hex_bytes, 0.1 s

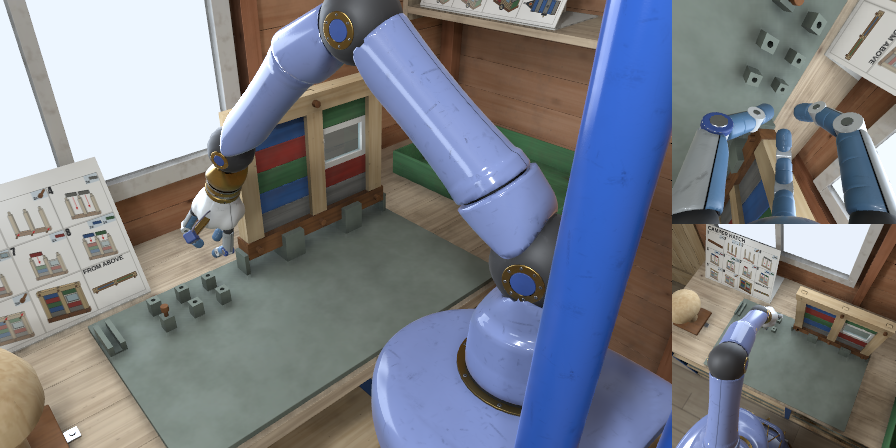R -255 583 890, -32 90 31, -56 -44 70, 25, tips 0 -21 147, 18 10 146, -18 10 147. Base. Camera 1519, -2 53 85, 100 3 0

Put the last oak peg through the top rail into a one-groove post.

9037C888E8E47CE800D2F800800800800800800800800800800800800
